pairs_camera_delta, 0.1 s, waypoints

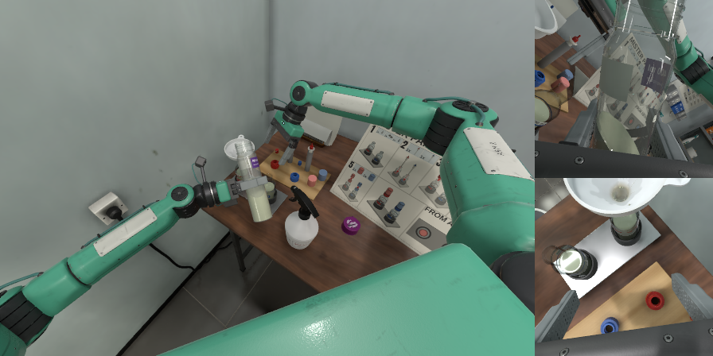R 24 -95 770, -41 73 55, -43 -69 59, 110. L -20 6 624, 94 -26 22, 24 2 -97, 55. Base. Head -18 49. Camera 668, 0 -65 -76

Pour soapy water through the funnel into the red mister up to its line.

R: position x=+1 y=+0 z=+1 | L: position x=+2 y=+7 z=-3 rotation rx=+7.4 ry=-1.9 rz=+1.6 grip=-10 | base forward=+0 left=+0 turn_left=+0.0 | head pan=+0.2 tilt=-0.1
